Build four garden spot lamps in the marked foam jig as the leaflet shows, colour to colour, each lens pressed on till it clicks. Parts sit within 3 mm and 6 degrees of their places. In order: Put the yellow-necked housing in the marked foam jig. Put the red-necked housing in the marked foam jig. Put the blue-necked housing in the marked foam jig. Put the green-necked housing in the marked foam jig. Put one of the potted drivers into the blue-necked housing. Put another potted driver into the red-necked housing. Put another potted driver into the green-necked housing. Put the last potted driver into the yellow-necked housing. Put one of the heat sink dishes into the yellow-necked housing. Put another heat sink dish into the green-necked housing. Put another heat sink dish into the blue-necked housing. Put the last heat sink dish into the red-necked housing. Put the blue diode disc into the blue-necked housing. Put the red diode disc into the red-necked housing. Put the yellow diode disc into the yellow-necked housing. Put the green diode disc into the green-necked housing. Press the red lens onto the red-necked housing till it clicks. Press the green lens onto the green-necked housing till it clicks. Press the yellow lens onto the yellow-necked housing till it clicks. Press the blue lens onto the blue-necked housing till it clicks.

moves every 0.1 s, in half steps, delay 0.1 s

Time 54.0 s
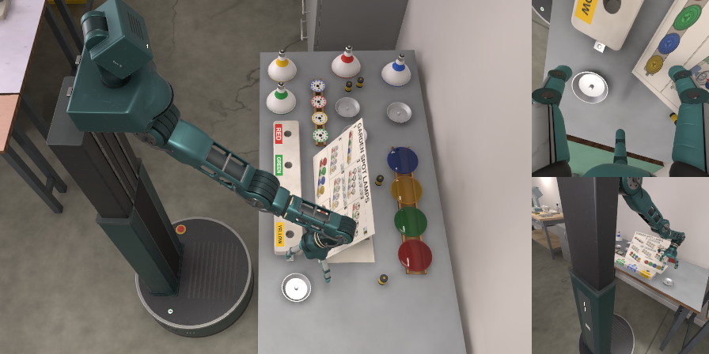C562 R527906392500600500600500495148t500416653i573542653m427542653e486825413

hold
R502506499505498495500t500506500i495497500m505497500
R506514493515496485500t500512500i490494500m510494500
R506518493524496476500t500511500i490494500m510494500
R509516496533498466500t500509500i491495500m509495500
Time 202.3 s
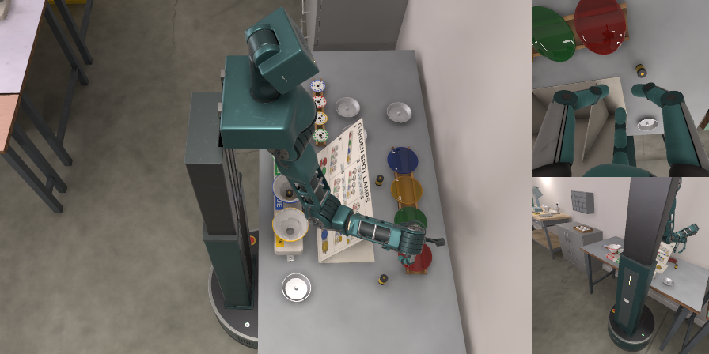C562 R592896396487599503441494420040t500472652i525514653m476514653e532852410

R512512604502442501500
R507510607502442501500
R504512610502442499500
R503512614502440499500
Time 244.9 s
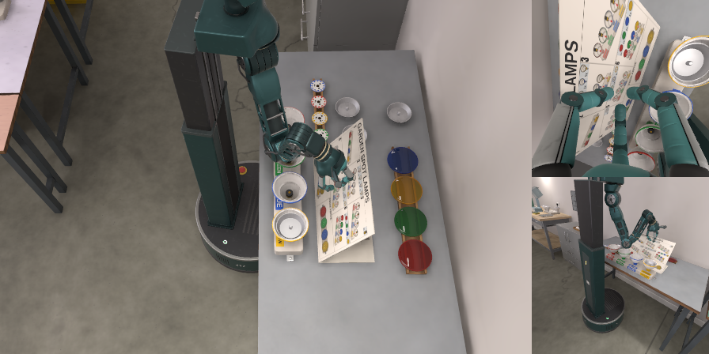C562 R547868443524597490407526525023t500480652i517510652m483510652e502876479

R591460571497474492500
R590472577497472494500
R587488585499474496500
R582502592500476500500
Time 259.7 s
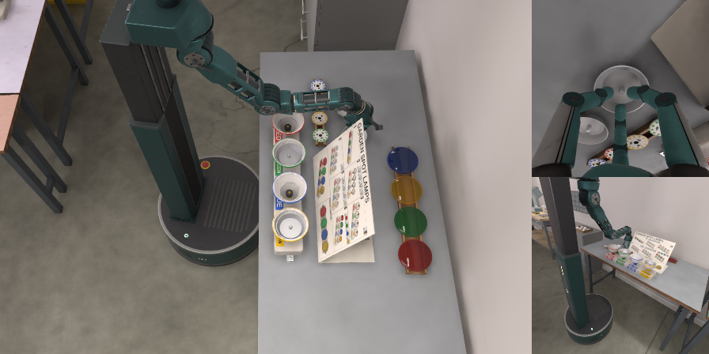C562 R574927524500600500403500476024t500480653i518510653m482510652e491867520

R500532500
R502516500
R500504500
hold
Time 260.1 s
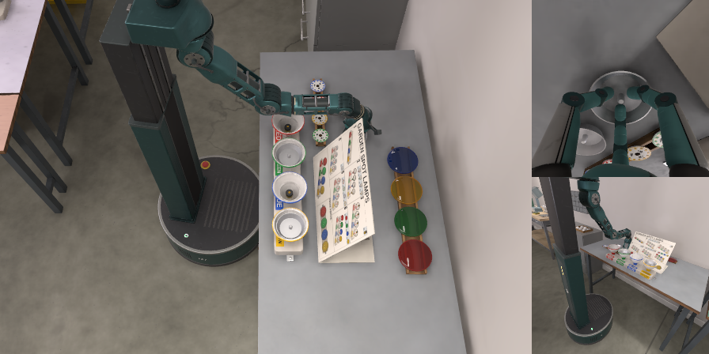C562 R574933524500600501403500476024t500480653i517510652m482510652e492866520

hold
Rt500504500i498499500m502499500
Rt500506500i496498500m504498500
Rm504497500
Rt500506500i496497500m505497500
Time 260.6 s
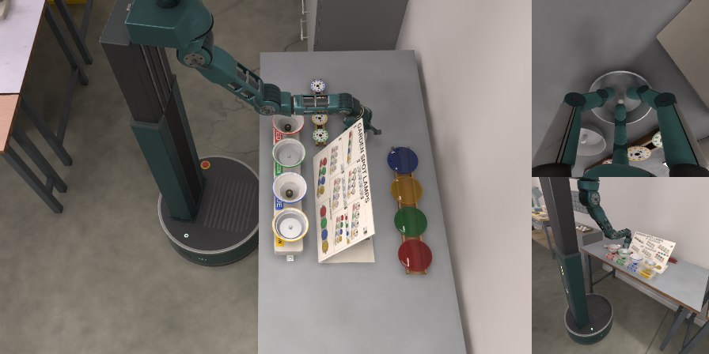C562 R574933524500600501403500476020t500483653i516509653m484509653e491867520

Rt500506500i496497500m505497500
Rt500506500i496497500m505497500
Rt500502500i495497500m501500500
Rt500504498i497498498m504498498
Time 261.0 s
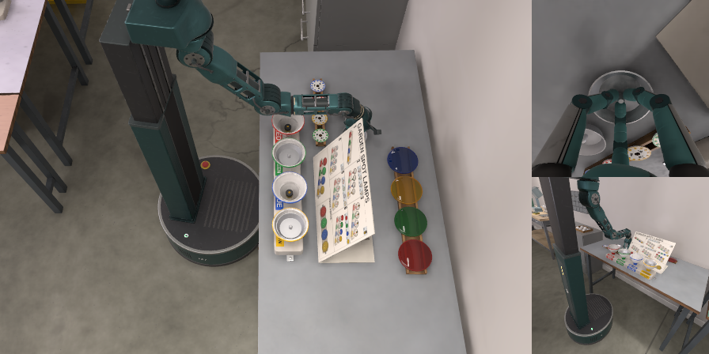C562 R574932524500600501403501476009t500489653i512507653m488507653e491867520

Rt500508495i491495494m510494494
Rt500513493i486492491m516491490
R500500500t500514492i484491490m518490489
R496480501498500502500
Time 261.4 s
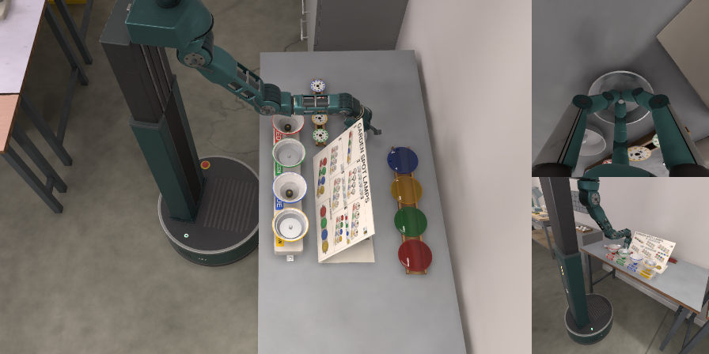C562 R574933524500600501403500476006t500490652i510506652m489507652e491867520

R494452503494498499500t500513493
R481424507488496498500
R466406511482496499500
R452396511480496501500
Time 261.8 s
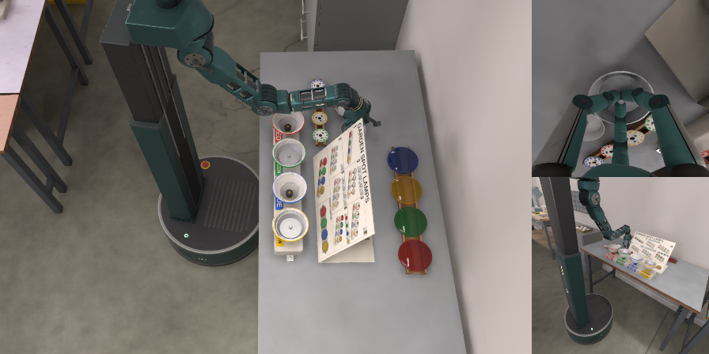C562 R571921525501600494403499474006t500490652i510506652m489506652e488869521

R438396507480498501500
R426406494484502502500
R420416477488506502500
R416436450495510503500
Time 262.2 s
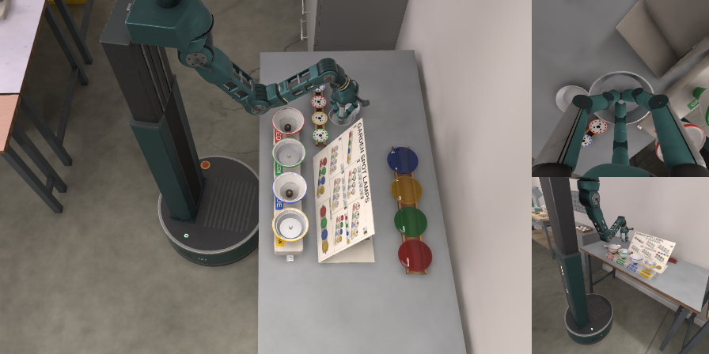C562 R557899525501598481403496475006t500490652i510506652m489506652e482873525

R415456427502516502500
R419474412506518501500
R425488403508520501500
R430496395508522501500
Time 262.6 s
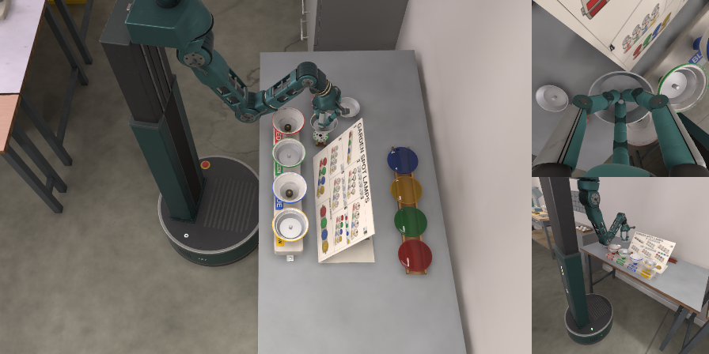C562 R539890509500599483401497486006t500490652i510506652m489506652e474877520

R436500394508522499500
R440504393508522499500
R443506391508522499500
R445506389506522499500
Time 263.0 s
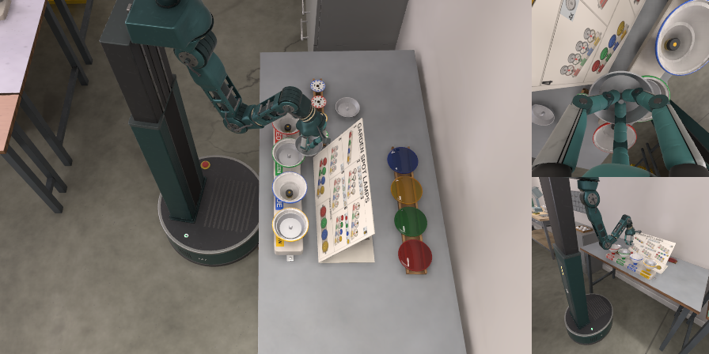C562 R525891486498600490400498503006t500490652i510506652m489506652e466879511

R445508391506524499500
R448514398508524499500
R453518406508524497500
R467520433506518497500
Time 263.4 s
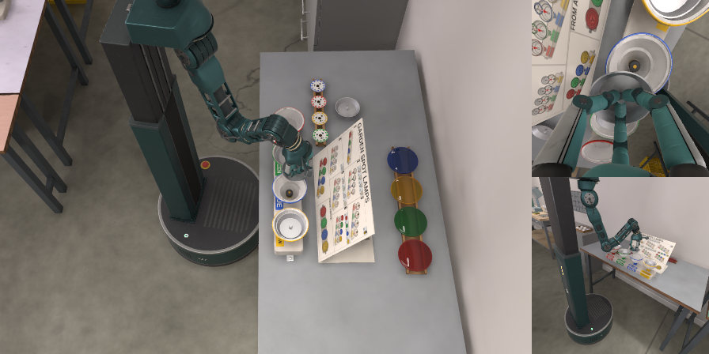C562 R513893463499600497402499520006t500490652i510506652m489506652e461879502

R481522463502512498500
R492516487500506500500
R498506498
hold
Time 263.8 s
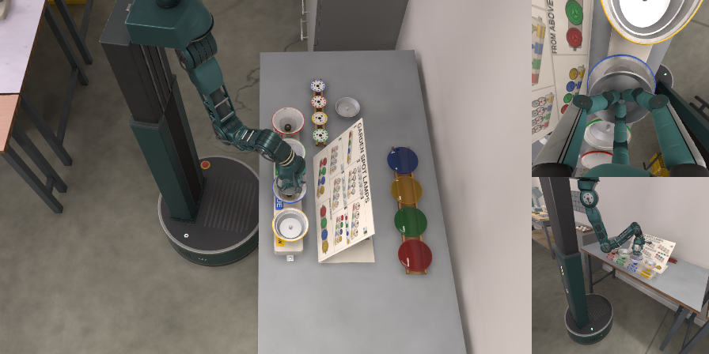C562 R509897455500600500404500528006t500490652i510506652m489506652e458880499

hold
R500520498
R500540498500500498500
R498548500
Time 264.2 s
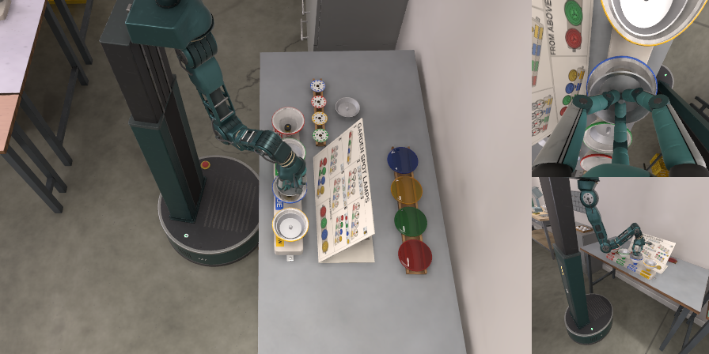C562 R509900455500600500404500528006t500490652i510506652m489506652e457880500

R500542500
R500534500
R500522500
R500510500
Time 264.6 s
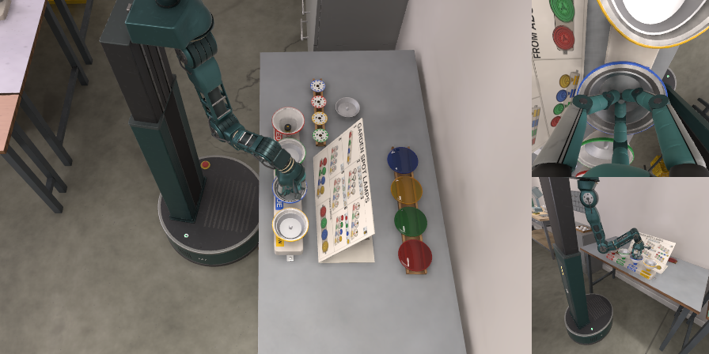C562 R509909455500600500404500528006t500490652i510506652m489506652e454881503

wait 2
Rt500506497i492496495m509495495
Rt500499500i499500500m501500500
Ri501500500m499500500
R500502500t500499500i501501500m499501500
Rt500499500i502501500m498501500
Rt500497500i502501500m497501500
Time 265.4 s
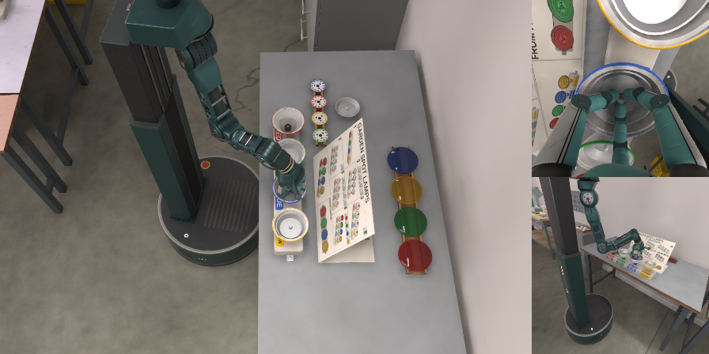C562 R509909455501600500404501528010t500488653i512507652m487507652e453882504

Rt500491500i507504500m493504500
Rt500489500i508505500m492504500
Rt500490500i508505500m493504500
Rt500493500i506503500m495503500
R500488500t500498500i501501500m499501500
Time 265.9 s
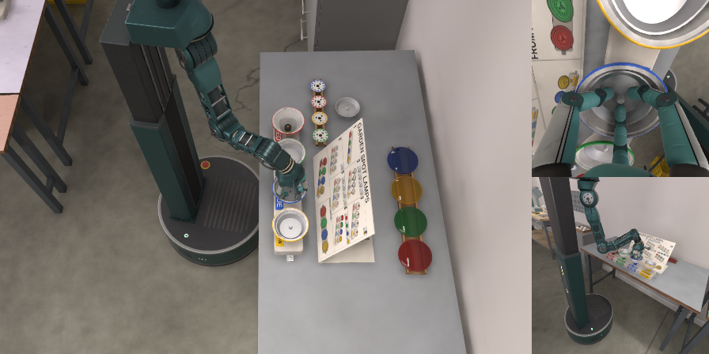C562 R509909455501600500404500528027t500478652i519511652m481511652e453882504

R500468500t500504499i495497499m505497499
R502452502500498500500t500511496i488493495m512493495
R505444509502496502500t500514494i484491492m516491492
R518442529501490506500t500497502i503502502m497502502
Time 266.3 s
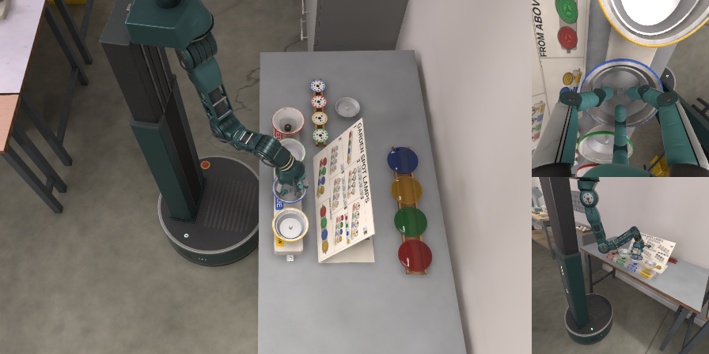C562 R509903455500600500404500527020t500481651i516509651m484509651e455881502

R538446558502480512500t500497502i502501502m498501502
R553452580504476513500t500493504i509505505m491505505
R562460592503476508500
R567468598501478504500
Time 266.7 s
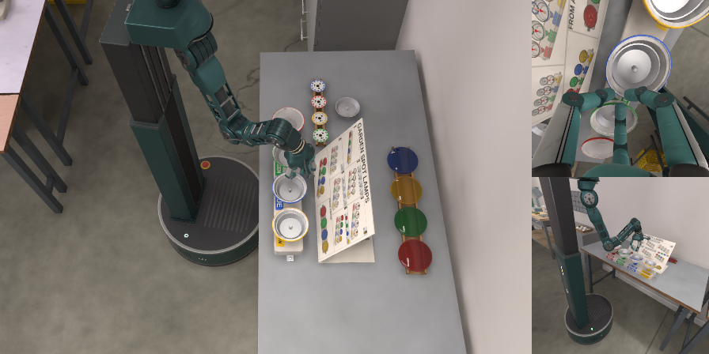C562 R516891466493600501401493515017t500482651i514508650m486508650e465877499

R569474601502480502500
R569480599500480500500
R571486599500480498500
R573490599499480496500
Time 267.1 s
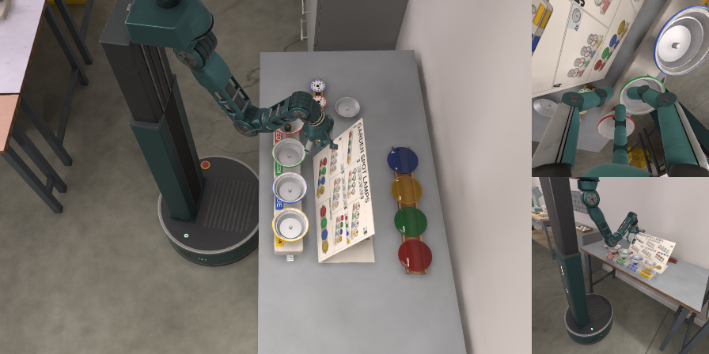C562 R531885488491600500400491499024t500480652i517510652m482510652e477874505

R571492599499478496500
R569498599498478498500
R569508601498478498500
R562522602498478498500
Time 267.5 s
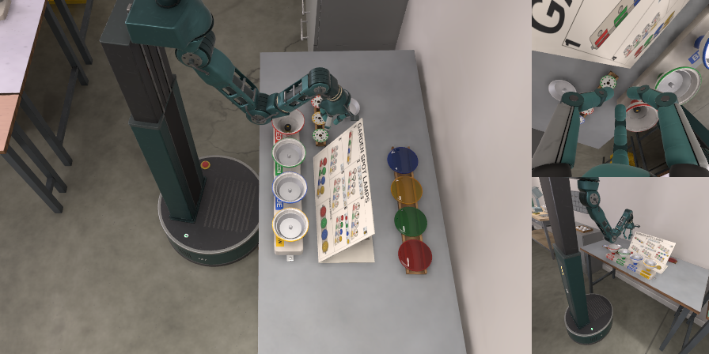C562 R547884510492600497402492483024t500480652i518510652m482510652e486870515

R555540599501480496500
R547556595505480497500
R540568590506480497500
R537578584505480495500
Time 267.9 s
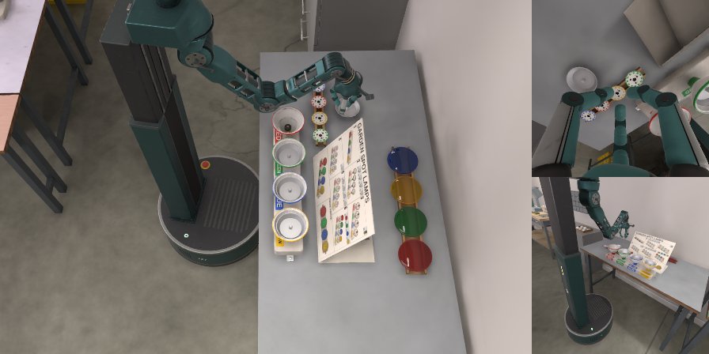C562 R560892532494600495406493467024t500480652i518510652m482510652e490867524

R535584580505478495500
R530588575507474495500
R527590564507474493500
R520580547505478493500
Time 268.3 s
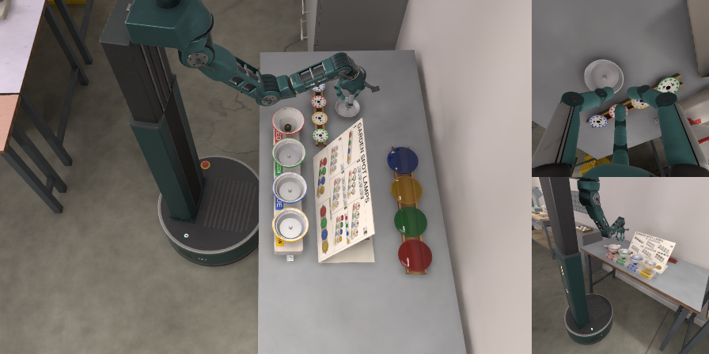C562 R567910550497600498413496451024t500480652i518510652m482510652e491866530

R511562526503486494500
R505538509503494496500
R500516500502498498500
hold
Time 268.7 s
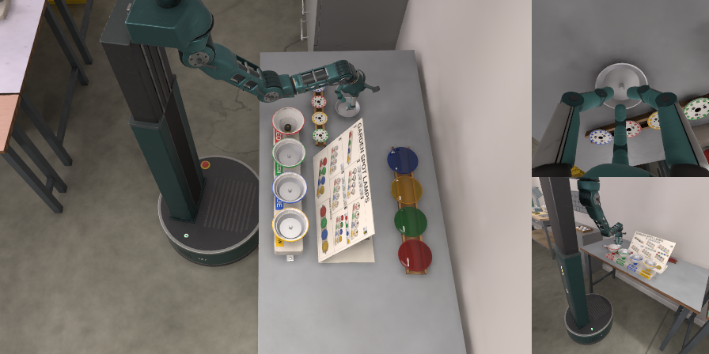C562 R570924558500600500419500441024t500480652i518510652m482510652e492865532

hold
hold
R501520496
R501540494
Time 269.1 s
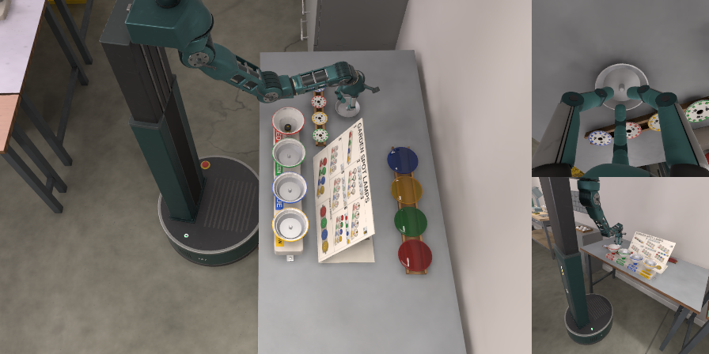C562 R570924558500600500419500441024t500480652i518510652m482510652e491865532

R501542496
R500532500
R500516500
R500504500
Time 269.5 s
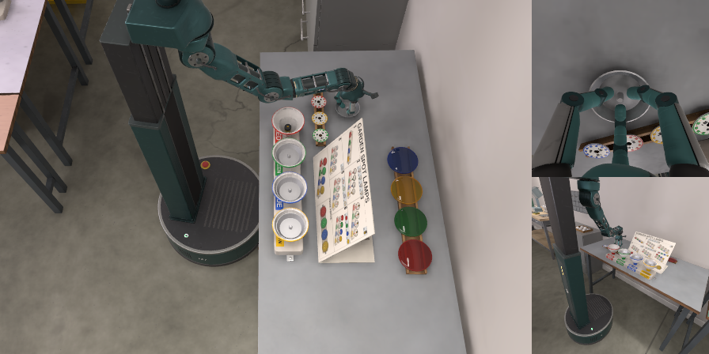C562 R570932557500600500419500441024t500480652i518510652m482510652e492865532

hold
hold
Rt500505500i497498500m503498500
hold
Rt500505500i496498500m504498500
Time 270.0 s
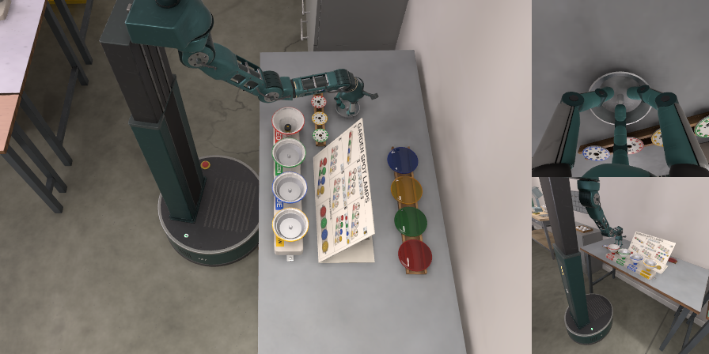C562 R570933557500600500419500441023t500481652i517510652m483510652e492865532

Rt500505500i496498500m504498500
Rt500505500i496498500m504498500
Rt500505500i496498500m504498500
Rt500503500i496498500m499500500
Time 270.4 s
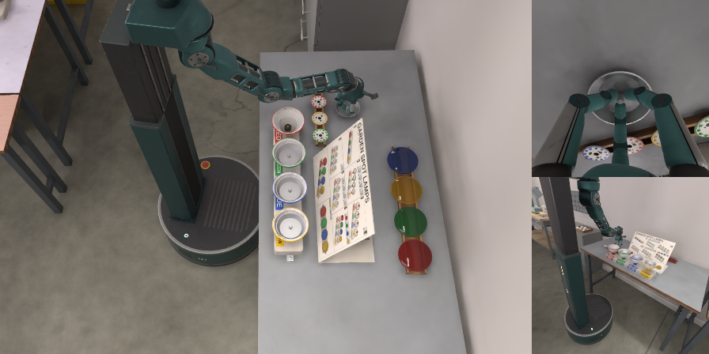C562 R570933557500600500419500441012t500487652i513507652m487508652e492865532

Rt500499500i496498500
Rt500503499i498499499m504498499
R498502500t500508496i493496495m511494495
Rt500511494i489494493m514492493
Rt500510495
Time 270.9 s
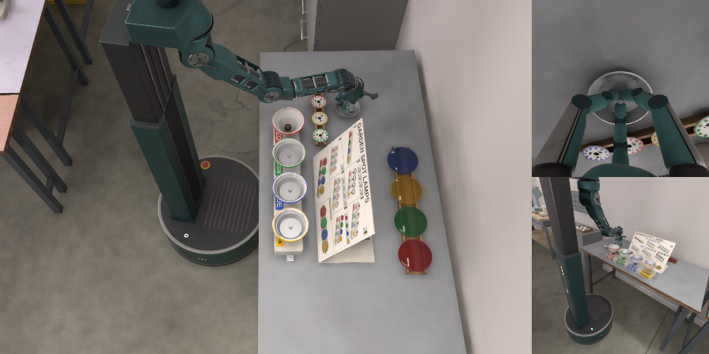C562 R570933557500600500419500441008t500489653i510506652m488507653e492865532

R500494500m511493494
R500480500
R502476500i490494494
hold
